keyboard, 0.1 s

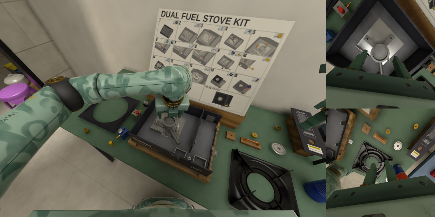R 430 288 184, 0 100 0, 94 0 34, 24. L 28 387 289, -1 98 20, 100 0 8, 70. Base. Head 0 50. Camera 545, 0 76 64, 100 0 0

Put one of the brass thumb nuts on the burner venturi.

-
